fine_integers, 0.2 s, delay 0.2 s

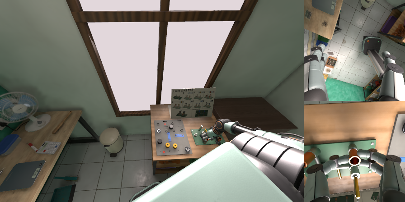R 242 -577 60, 4 8 -100, 39 92 9, 15, tips 0 -18 129, 12 14 131, -12 14 131. L 388 452 521, 1 -1 -100, 0 -100 1, 126, tips 0 75 145, 12 -74 147, -12 -74 147. Base. Head -26 46. Camera 125 -35 862, 63 -30 -72, -43 -90 0
24177,-57744,6001,6260,30477,1379,1514,0,-1828,12947,1152,1376,13099,-1151,1417,13138,38849,45209,52112,31344,-4,203,12610,0,7515,14544,1152,-7408,14653,-1151,-7408,14653,0,0,0,-4490,8008

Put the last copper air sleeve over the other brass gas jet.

24177,-57729,5469,6267,30464,1365,65,0,-1160,12673,1151,796,12829,-1152,835,12872,38856,45212,52113,31338,-2,223,12610,0,7515,14544,1152,-7408,14653,-1151,-7408,14653,-8,-11,0,-4484,8008
